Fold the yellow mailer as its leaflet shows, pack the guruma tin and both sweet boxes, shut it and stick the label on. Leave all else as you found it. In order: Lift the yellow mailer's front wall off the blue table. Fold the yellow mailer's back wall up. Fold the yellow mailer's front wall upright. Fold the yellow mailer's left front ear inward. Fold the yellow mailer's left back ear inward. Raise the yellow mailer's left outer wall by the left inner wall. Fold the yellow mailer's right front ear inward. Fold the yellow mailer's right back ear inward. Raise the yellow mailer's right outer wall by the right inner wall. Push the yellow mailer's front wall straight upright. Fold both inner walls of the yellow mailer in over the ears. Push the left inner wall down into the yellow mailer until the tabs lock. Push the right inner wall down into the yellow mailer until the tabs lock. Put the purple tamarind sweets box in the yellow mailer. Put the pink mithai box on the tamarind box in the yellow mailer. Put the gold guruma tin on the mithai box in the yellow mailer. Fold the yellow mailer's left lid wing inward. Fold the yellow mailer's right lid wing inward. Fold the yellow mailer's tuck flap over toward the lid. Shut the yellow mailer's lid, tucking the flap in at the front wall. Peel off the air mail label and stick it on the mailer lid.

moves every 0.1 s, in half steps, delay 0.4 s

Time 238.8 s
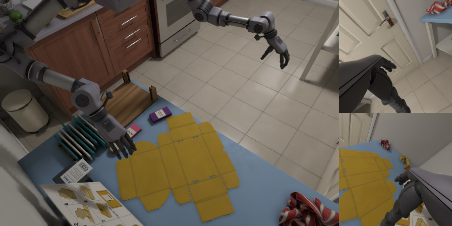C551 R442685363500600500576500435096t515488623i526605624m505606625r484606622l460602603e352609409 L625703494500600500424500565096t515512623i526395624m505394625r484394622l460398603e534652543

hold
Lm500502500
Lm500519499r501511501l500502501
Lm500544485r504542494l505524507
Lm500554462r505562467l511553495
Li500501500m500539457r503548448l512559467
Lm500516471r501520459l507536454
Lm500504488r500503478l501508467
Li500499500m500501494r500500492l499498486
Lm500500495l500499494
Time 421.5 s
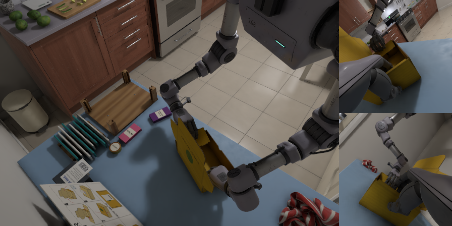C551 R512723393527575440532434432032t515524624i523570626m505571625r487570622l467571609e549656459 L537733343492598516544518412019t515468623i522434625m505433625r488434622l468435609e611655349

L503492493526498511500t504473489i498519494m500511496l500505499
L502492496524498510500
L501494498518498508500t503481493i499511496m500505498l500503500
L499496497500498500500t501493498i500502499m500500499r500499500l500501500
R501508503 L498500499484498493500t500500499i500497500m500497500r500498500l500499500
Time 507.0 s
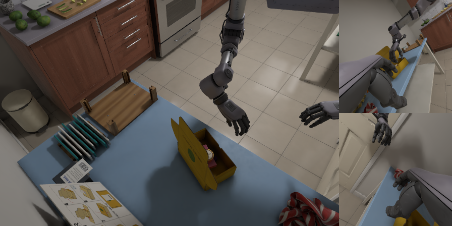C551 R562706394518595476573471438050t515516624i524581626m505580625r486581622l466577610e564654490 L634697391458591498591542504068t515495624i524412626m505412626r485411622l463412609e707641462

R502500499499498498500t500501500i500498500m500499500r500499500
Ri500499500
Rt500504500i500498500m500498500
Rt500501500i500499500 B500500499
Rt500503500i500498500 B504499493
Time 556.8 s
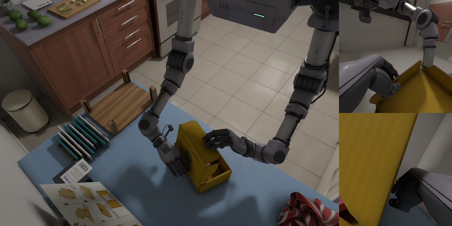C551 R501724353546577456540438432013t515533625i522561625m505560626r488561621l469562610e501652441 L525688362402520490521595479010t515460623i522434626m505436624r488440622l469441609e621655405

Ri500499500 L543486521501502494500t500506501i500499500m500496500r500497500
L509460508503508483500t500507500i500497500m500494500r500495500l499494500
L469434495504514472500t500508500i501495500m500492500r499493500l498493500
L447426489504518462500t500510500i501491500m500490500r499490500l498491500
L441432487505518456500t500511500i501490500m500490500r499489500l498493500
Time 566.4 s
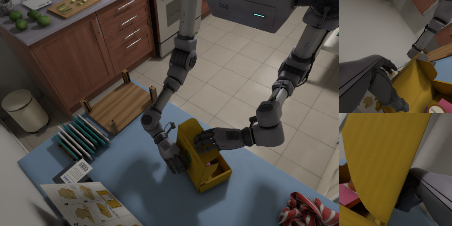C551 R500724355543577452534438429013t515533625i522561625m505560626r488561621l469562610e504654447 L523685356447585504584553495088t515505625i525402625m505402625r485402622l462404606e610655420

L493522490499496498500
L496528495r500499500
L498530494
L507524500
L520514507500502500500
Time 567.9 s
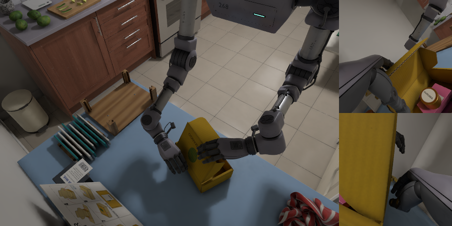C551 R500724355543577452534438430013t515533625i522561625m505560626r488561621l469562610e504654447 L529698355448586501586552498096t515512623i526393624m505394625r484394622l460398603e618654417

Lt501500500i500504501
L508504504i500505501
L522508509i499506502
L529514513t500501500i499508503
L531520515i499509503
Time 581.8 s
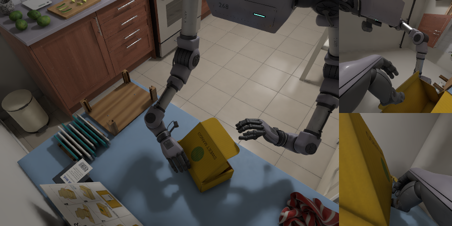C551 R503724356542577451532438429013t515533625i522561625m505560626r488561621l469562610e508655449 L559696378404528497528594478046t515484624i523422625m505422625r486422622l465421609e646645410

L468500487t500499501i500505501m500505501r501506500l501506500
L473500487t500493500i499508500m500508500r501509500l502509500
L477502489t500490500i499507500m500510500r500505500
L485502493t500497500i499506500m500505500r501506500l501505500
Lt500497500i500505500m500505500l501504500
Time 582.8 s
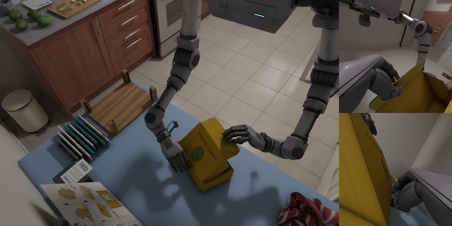C551 R503724356542577451532438429013t515533625i522561625m505560626r488561621l469562610e508655449 L545695371404527497527594478016t515469624i522439625m505438625r488438622l469438609e636650408

Lt500496500i500505500m500505500r501506500l501506500
Li500505500m500505500r500505499l501505500
Lt500497501i500505500m500505500
Lt500499500i500502499m500503500r500502500
Lt501487495i499507496m500502498r500503500l501503500
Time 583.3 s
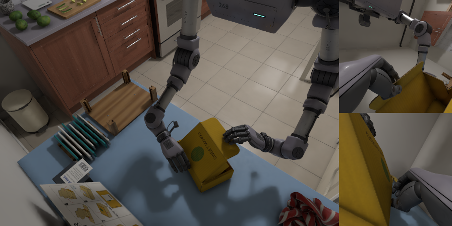C551 R503724356542577451532438429013t515533625i522561625m505560626r488561621l469562610e508655449 L545695371404527497527594478007t515466624i521444625m505443625r489445622l470444610e636650408

L499500498t503475489i499513494m500504497
Lt504470485i499518492m500506496
hold
Li498521491m500506497r500501500l500501500
Lt503473487i498521490
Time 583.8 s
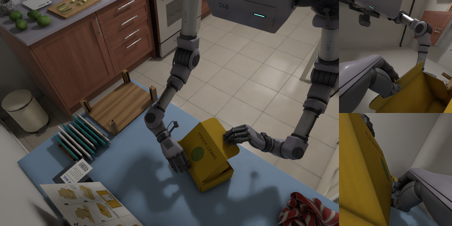C551 R503724356542577451532438429013t515533625i522561625m505560626r488561621l469562610e508655449 L545695371404527497527594478000t515462624i521446625m505449624r489450622l471449610e636650408

hold
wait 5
L486498495494500509500
L474498489490500517500
L465498483490500517500
L465498483492500516500
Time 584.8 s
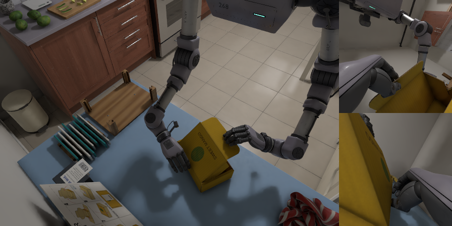C551 R503724356542577451532438429013t515533625i522561625m505560626r488561621l469562610e508655449 L545695371404527497527594478000t516460623i521446626m505450624r489452621l472451610e636650407

L465500483492500513500
L464502484492500513500
L464504484493500510500m500508496r500504498
Ri500499500 L464506484494498509500
Ri500500501 L464508484494498509500
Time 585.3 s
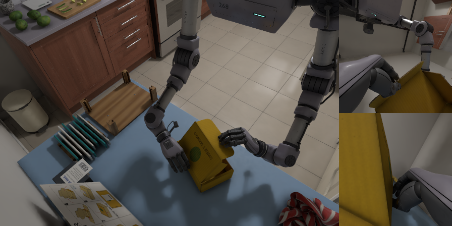C551 R502724356541577451532438429013t515533625i522561625m505560626r488561621l469562610e508655449 L538693368401512496513595472000t516461623i521446626m505448624r489452621l472451610e627653403

Ri500501500 L464510484495500506500
L463512483495500504500
L467514485495500504500
Ri500501500 L478512491t502473487i498522490m500511496
hold
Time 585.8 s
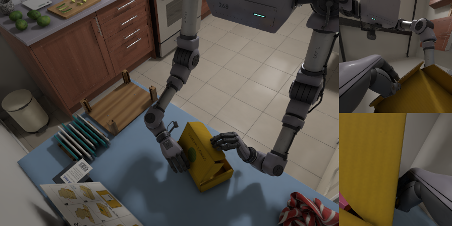C551 R502724356541577451532438429012t515533625i522560626m505560626r488561621l469562610e508655449 L529693364400498495500594466000t516461623i521445626m505446624r489452622l472451610e614656395

hold
hold
hold
hold
hold
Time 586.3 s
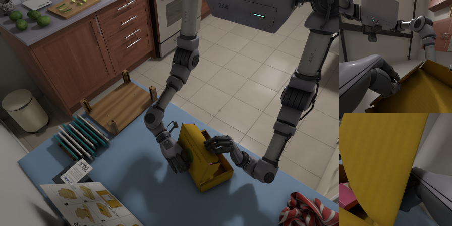C551 R502724356541577451532438429012t515533625i522560625m505560626r488561621l469562610e508655449 L524693361400492495495593463001t516461623i521445626m505445625r489450622l472451610e604656387

Ri500501501 L512508509
L525504517t501474487m500512494r501506497
L534506520501498492500
L531510519
L531512519502500493500
Ri500501500 L534514520502500493500t501480492i499517493m500508497r500503498
L534516520501500492500t500493498i500506498m500502499r500501500
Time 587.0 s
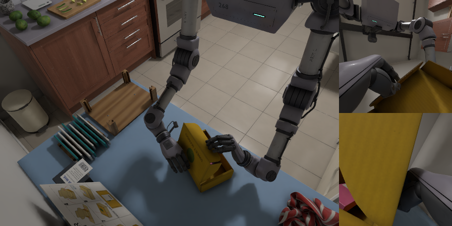C551 R502724356541577451532438429012t515533625i522560626m505560626r488561621l469562610e508655449 L527693363400493495496593463000t515461623i521445626m505446625r489451622l472451610e608656390

L529516516501500492500t500500499i500499500m500499500r500499500
L517510510502500493500t500500499m500498500l500499500
L505502504t500499500i500501500m500499500l500499500
L501500502502500496500t500499500i500501500
L500498500502500496500t500501500i500498500m500497500r500497500l499497500
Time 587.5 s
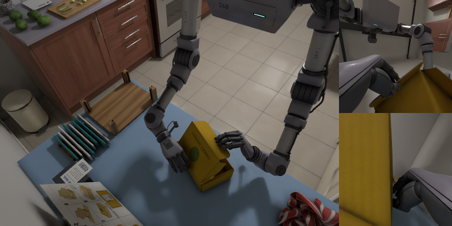C551 R503724356542577451532438429013t515533625i522561626m505560626r488561621l469562610e508655449 L536695368400498495500593465000t515461623i521445626m505447625r489452621l472451610e616656395

Lt500506500i501493499m500493500r499492501l499494500
Ri500501500 L501498502500500497500t500503500i500496498m500497500r500495500l499496500
Ri500500499 L501498502502500496500t500504500i501494498m500496500r499493500l499495500
L505500504502500496500t500503501i500495499m500497501r499492500l499495500
L522498509504498492500t500507501i501492500m500493501r499491500l498491500
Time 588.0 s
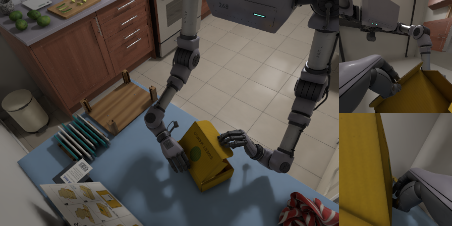C551 R503724356542577451532438429013t515533625i522561626m505560626r488561621l469562610e508655449 L539696369400502495504594466003t515463623i521443627m505445624r489450621l471449610e619655397

L540496518508498487500t500505501i500498501m500496501l498492500
Ri500500501 L551494525507500485500t500506500i500498501m500494500r499493500l498491500
L547492523505500484500t500503500i500501501m500497500r500496500l499495500
L535482517507500480500t500505500i500497500m500495500r500495500l499494500
L524468512508502477500t500502500i500500499m500499500r500499500l500498500
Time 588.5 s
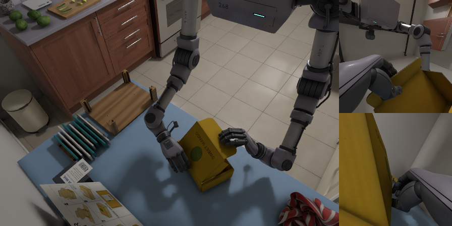C551 R502724356542577451532438429013t515533625i522561625m505560626r488561621l469562610e508655449 L541696370400507494508594468019t515470624i522433624m505437625r488438621l469440610e624654401

L510456507507504472500t500504500i500497500m500496500r500496500l499496500
L499446506508504467500t500502500i500499500m500499500r500498500l500499500
L495442504508502467500t500505500i500495500m500495500r500495500l499496500
L494440502507502465500t500502500i500498500m500499500r500499500l500498500
L491446502506502468500t500504500i500496500m500496500r500496500l499496500
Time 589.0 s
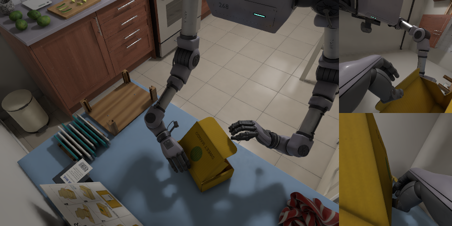C551 R503724356542577451532438429013t515533625i522561626m505560626r488561621l469562610e508655449 L552692375403526496526593475031t515477624i522431625m505431625r487430621l467430610e642647410

L486450501506502471500t500502500i500498500m500498500r500499500l500498500
L472460496506504468500t500505500i500495500m500495500r500495500l499496500
L460474490506502468500t500502500i500499500m500499500r500499500l500499500
L448488484505500469500t500504500i500496500m500496500r500496500l499496500
L445500479505502469500t500502500i500499500m500499500r500498500l500498500
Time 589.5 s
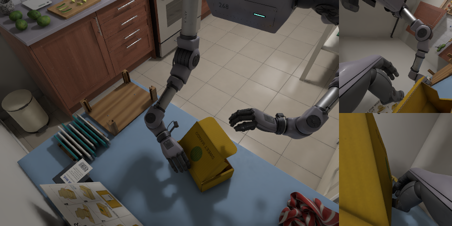C551 R503724356542577451532438429013t515533625i522561626m505560626r488561621l469562610e508655449 L551679376417555502554582480039t515481624i523426625m505427625r487426621l466426610e660634411

L442502475506502468500t500505500i500495500m500495500r500495500l499495500
L445502479506500471500t500507500i501493500m500493500r499493500l499495500
L467502489504500482500m500493500
Lt500503500l499496500
L502500499499500498500
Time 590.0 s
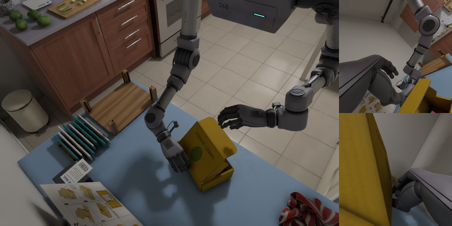C551 R503724356542577451532438429013t515533625i522561626m505560626r488561621l469562610e508655449 L541673373436577508575564482049t515486624i523422625m505422626r486421621l465421610e642644422

Li500499500
L501506502
L505530504499502498500
L509552506499502496500
L506550505
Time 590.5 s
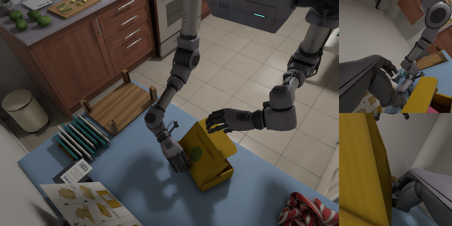C551 R503724356542577451532438429013t515533625i522561626m505560626r488561621l469562610e508655449 L533674371448585511583553484063t515492624i524415625m505414626r486415621l464413610e620651427

L505538504
L510532503
L514532505
L515532507
L515534507
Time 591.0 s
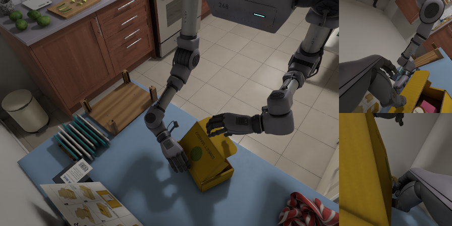C551 R503724356542577451532438429013t515533625i522561626m505560626r488561621l469562610e508655449 L535682372450586511584552483063t515493624i524414625m505414626r486415621l464413610e622651427

L513534508
L512534506501502502500
L509534506500504503500
L507536502500502503500
L503536500
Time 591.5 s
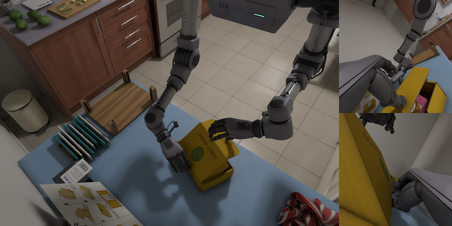C551 R503724356542577451532438429013t515533625i522561626m505560626r488561621l469562610e508655449 L538691373450586511584552483063t515492624i524414625m505414626r486415621l464413610e626650426

L500532500
L500522500
hold
hold
hold
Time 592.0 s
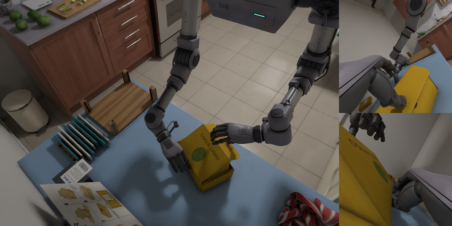C551 R503724356542577451532438429013t515533625i522561626m505560626r488561621l469562610e508655449 L540701374448585512583553482063t515492624i524414625m505414626r486415621l464413610e629650424

L504506502500498503500t499502500i500498500m500498500r500497500l500498500
L509512506501494504500r500498500l500499500
L513516508502492506500t500506500i500495500m500495500r500495500l499497499
L512514506502492506500t500503500i500499500m500499500r500499500l500499500
L510512503501492504500t500506500i500497500m500496500r500496500l499496499
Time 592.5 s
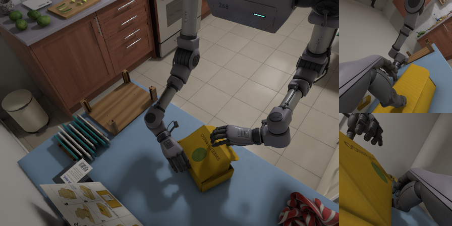C551 R503724356542577451532438429013t515533625i522561626m505560626r488561621l469562610e508655449 L540704374448585511583553482063t515493624i524414625m505414626r486414621l464413610e628650424

L508514504501492504500m500498500r500498500l500498499
L505514504500492507500t500507499i500495500m500495499r500495500l499496498
L500516500499492506500i500497500m500498499r500497500l499497499
L493520498501492504500t500506499i500495500m500495500r500495500l499494498
L488524494502492506500t500506500i500495500m500495501r500495500l499493497
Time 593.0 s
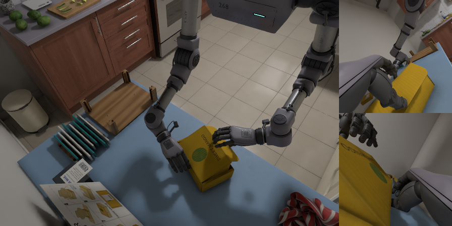C551 R503724356542577451532438429013t515533625i522561626m505560626r488561621l469562610e508655449 L543707376443582508581557488074t515498625i524410625m505409626r485409621l463410609e633648424

L491516494t500505500m500496500
hold
hold
L505508504i500499500m500499500r500499500
L509518506i500498500m500498500r500498500l499496498
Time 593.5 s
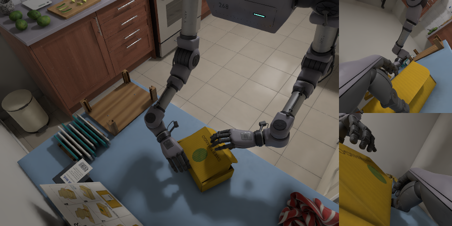C551 R503724356541577451532438429013t515533625i522561626m505560626r488561621l469562610e508655449 L542713375439579505579561495090t515508624i525402625m505402626r485402622l462405607e632648424

L504518502
L493510498t500498500
L486498495
L486488495t500498501i500502501l500498499
L489482496i500503501
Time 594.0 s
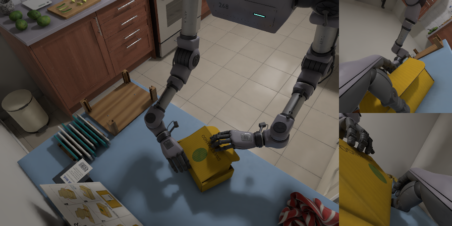C551 R503724356542577451532438429013t515533625i522561626m505560626r488561621l469562610e508655449 L543715376439579505579561495094t515509624i526399625m505400625r484400622l462404606e632649423

L488480494t500498501i500504501
L488482494t500497501i500503501m500501500r500501500l500499500
L485482493t500491502i500504501m500502500r500505500l500502501
L485484493t500485503i499508502m500504501l501503501
L485484493t500479503i499513503m500506501r500504500
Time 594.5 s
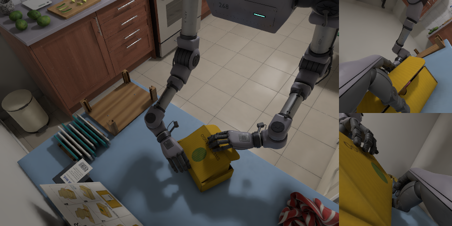C551 R503724356542577451532438429013t515533625i522561626m505560626r488561621l469562610e508655449 L540713374439579505579562495095t515509624i526398625m505400625r484400622l462404606e630649423

L491492494t499485502m500504500
Ri500500499 L496500498t499491501i499514503m500504500
L498502501499500498500t499495500i499510502
Lt499497500m500503500
L500504500t499498500i500506501m500501500l500501501
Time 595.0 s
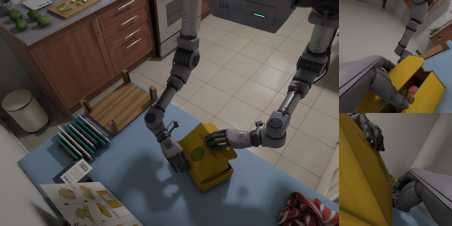C551 R503724356541577451532438429013t515533625i522560626m505560626r488561621l469562610e508655449 L537708372438578505578562495083t516499626i526397625m505403626r485405621l462407607e628650424

L503500498499502488500t500499500i500501500m500499500l500500501
L508496494498502477500i500499500m500499500
Ri500500501 L510496493498500474500l500498499
L511496492498500474500i500502501m500502500l500500499
L511494492497502472500t499499501m500502500l500498499
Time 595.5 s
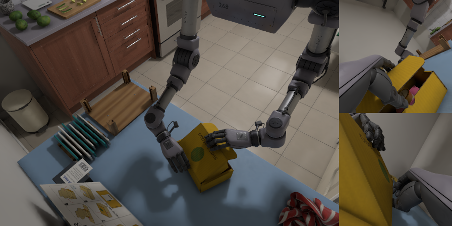C551 R503724356541577451532438429013t515533625i522561625m505560626r488561621l469562610e508655449 L537708372439579504579561495083t516499626i526398625m505403625r485405621l462406607e628650424

L508496491497502475500t499500501i500502501m500501501r500498500l499497499
L500506493498500484500t499502500i500500501m500498500r500495500l498493497
L491516494t499500500i500502501l499495498
L482520493t499502499m500496500r499494500l499495498
L480520493t497503499i499505502m500497501r499494500l499496498
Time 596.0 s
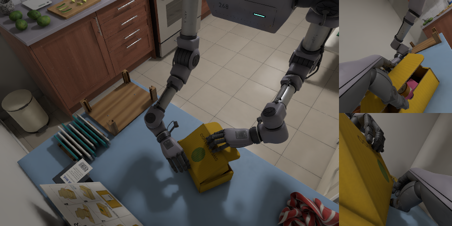C551 R503724356542577451532438429013t515533625i522561626m505560626r488561621l469562610e508655449 L540706371458591503590542493090t516502626i526394624m505400625r485405622l463409608e623649430

L478516491t497504499i499507503m500498501r499494500l499496498
L480512490t496502499i499509503l499495497
L487508492i499510504
Li499512504m500502500
Lt496494502i499513505
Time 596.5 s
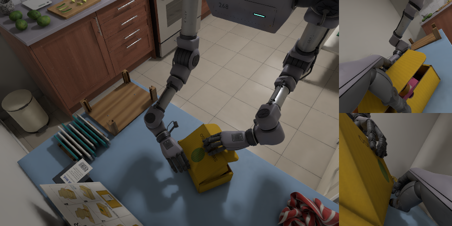C551 R502724356541577451532438429012t515533625i522560626m505560626r488561621l469562610e508655449 L537709369461592503592539494096t517513623i527389622m505392625r484396622l461402606e617651430

Lt496494502i499514505m500503500
Lt497494502i499514505m500501500
Ri500501499 L498506497499504496500t497493502i498515505m500501500
L495504494t499494502i499509503r500501500l500498499
L494502492499506498500t500491503i500505502m500502500r500505500l500501500
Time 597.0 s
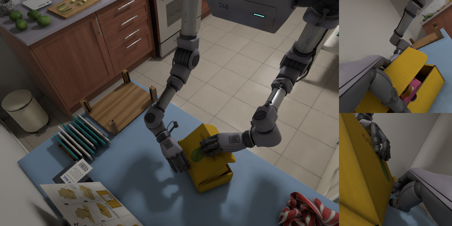C551 R502724356541577451532438429012t515533625i522560626m505560626r488561621l469562610e508655449 L534710368461592503592539494096t515516622i526390622m505392625r484394622l461401605e614652428

L492502493498506501500t501486504i500506502m500503501r501506500
L494502495498506501500t500476505i499511503m500506501
Ri500501501 L495500496500506503500t499467504i499519505m500508501
L496502498500506503500t498470503i499522505m500508501
L497502500501506504500t499475501i498527504m500510500r500501500l500498499
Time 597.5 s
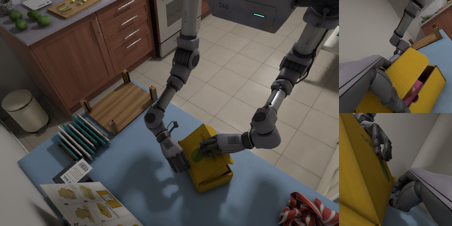C551 R502724356541577451532438429013t515533625i522561625m505560626r488561621l469562610e508655449 L533709367460592504591540491096t515513623i526394624m505395625r484397622l461403606e613652426

L497500500501506504500t499481499i499523502r500505500l500501500
L494498499500508507500t499491499i500510500m500503499
Ri500499500 L493498500502510509500t499496498i501503498r500505500l500501500
L496498501502510506500t499495498i501501498m500501499r500503500
L496498501501506504500t499493498i501502498r500503500l500499500
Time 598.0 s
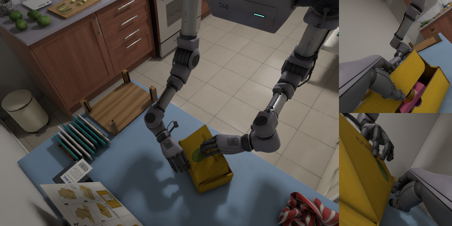C551 R503724356541577451532438429013t515533625i522561625m505560626r488561621l469562610e508655449 L532709366456589507589545487056t515483628i524414629m505407626r484400622l462406607e614653423

Lt499491497i501505498m500504499r500505500l500501500
Lt500487495i500513497m500516499r501507500l501504501
Lt500494497i500509497m500513499r501509500l501507501
Lt499497499i500508499m500510500r501510500l502509500
Lt499500500i500506500r501511500l502509500
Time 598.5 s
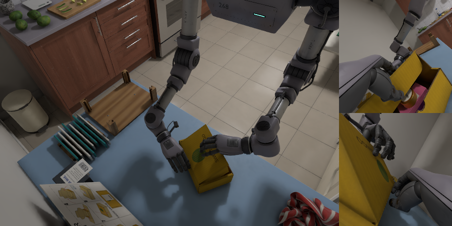C551 R503724356542577451532438429013t515533625i522560625m505560626r488561621l469562610e508655449 L530708366451587510585550482050t514480626i524418627m505410625r485407622l463410609e615654418

Li500503500m500500501r500502500l500501500
L500496497500502500500t500498500i500499500m500497500r499493500l499496500
L503496498i500500499m500499500r499493500l499497500
L508500501m500501499r500497500l500498500
L515504507500502500500i500502500r500501500
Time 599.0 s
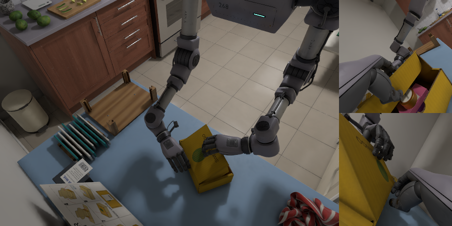C551 R503724356542577451532438429013t515533625i522560625m505560626r488561621l469562610e508655449 L530708366451587511585550482039t514478624i523422626m505425625r486422622l465422610e615654418

L518506507r500503500l500501500
L516506505t499496499i500504500r500503500
L516508505t499495499i500505500m500502500r500503500l501503500
L516508505t499498499i500503500m500499500r500499500l500499500
L518508504t499498499r500500499l500499500
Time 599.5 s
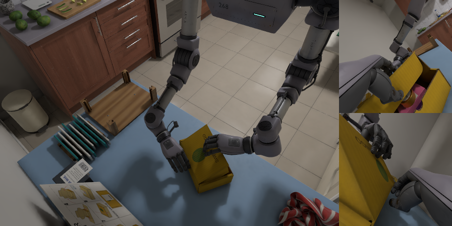C551 R503724356542577451532438429012t515533625i522560625m505560626r488561621l469562610e508655449 L532708367451586511584550481043t514479624i524418625m505424624r486416622l465418610e617654418

L517508503t499500499i500501500m500498500r500498500l500498500
L516506501t499501499i500499500m500497500
L513506501t499500499i500501500m500498500
L513506501t500508501i500498500m500495500r500497500l500498500
L511506502t501506501i500501500m500498500r500498500
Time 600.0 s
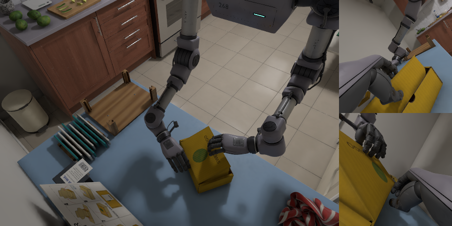C551 R503724356542577451532438429012t515533625i522560625m505560626r488561621l469562610e508655449 L537710368451587511584550481043t514479624i524418626m505423624r486418621l465419610e622653418

L510504500t501510501i500498499m500495500r500496500l499497500
L507504500t501505501i500501500m500498501r500499500
L504504499t501507501i500498500m500495501r500496500l500498500
L503502500t501505500i500498500l500498500
Lr500499500l500498499
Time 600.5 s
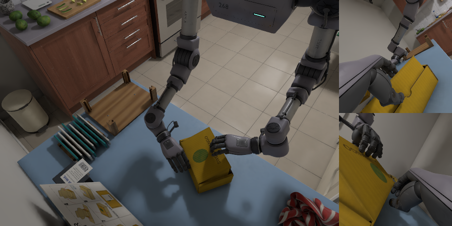C551 R503724356542577451532438429012t515533625i522560625m505560626r488561621l469562610e508655449 L540711368451586511584550481054t514485624i524414626m505418624r486415622l464416610e625652417

hold
Lt500501500
hold
L502506499t500503500i500497500m500497500r500497500l499495498
L508516497500502500500
